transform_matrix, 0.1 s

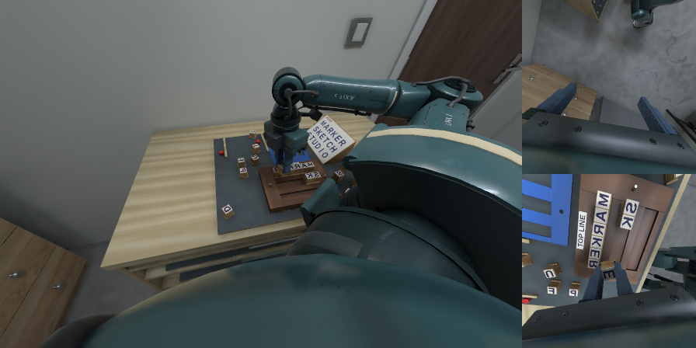R 290 -362 98, -7 1 -100, -99 15 7, 21. L 349 431 147, 1 -1 -100, -95 30 -1, 110. Base. Head -46 46. Camera 85 -58 435, 48 -50 -72, -72 -69 0
right matrix: -0.154 -0.985 -0.074 0.290 -0.988 0.154 0.013 -0.362 -0.001 0.075 -0.997 0.098; gripper: 0.021
left matrix: -0.299 -0.954 0.013 0.349 -0.954 0.299 -0.007 0.431 0.003 -0.015 -1.000 0.147; gripper: 0.110
base: 0.000 0.000 0.000
head: -0.806 0.798

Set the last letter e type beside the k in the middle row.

right matrix: -0.456 -0.885 -0.091 0.259 -0.890 0.453 0.051 -0.386 -0.004 0.104 -0.995 0.090; gripper: 0.000
head: -0.804 0.798
